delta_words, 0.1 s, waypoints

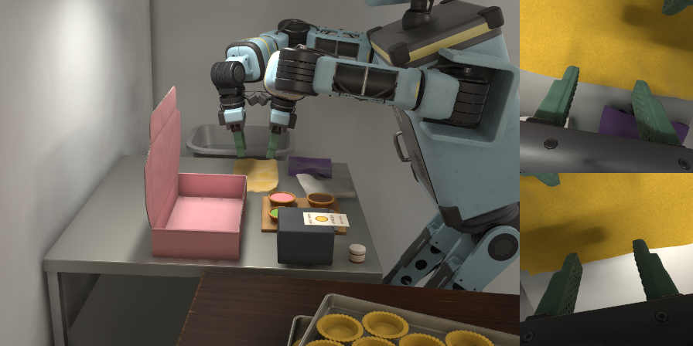R -35 502 1538, 19 98 -1, -3 0 -100, 50. L 46 502 1531, -19 98 0, 3 0 100, 52. Base. Camera 580, 1 35 94, 100 -3 0

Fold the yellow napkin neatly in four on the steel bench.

R left 1 down 18 away 3 tipaway 0 L left 1 down 17 away 1 tipaway 0 open 1 B500500500
